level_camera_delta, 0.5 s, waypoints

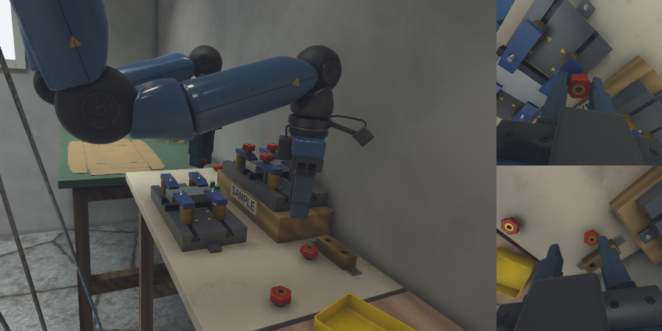R 105 222 576, -1 100 1, 8 -1 100, 48. L -95 225 826, 0 100 1, 51 -1 86, 30. Base. Camera 1046, 2 27 96, 100 -8 0

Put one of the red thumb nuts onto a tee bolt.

R533559516499487499500 L504501459499467499470 B500500500
